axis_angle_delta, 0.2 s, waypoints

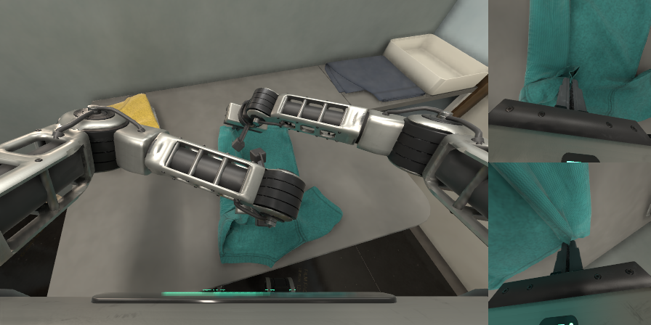R 560 24 813, 50 32 -81, 0 93 36, 3. L 294 -31 818, 30 9 -95, 0 -100 -9, 4. Base. Head 0 56. Camera 111 0 1278, 56 0 -83, 0 -100 0

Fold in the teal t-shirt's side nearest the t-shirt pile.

right position: 0.0 -0.1 -0.2; rotation: 1.00 0.05 0.00 0.5; gripper: 0.1
left position: -0.2 -0.6 -0.3; rotation: -0.02 -1.00 0.03 0.3; gripper: 0.1
head: 0.0 -0.1
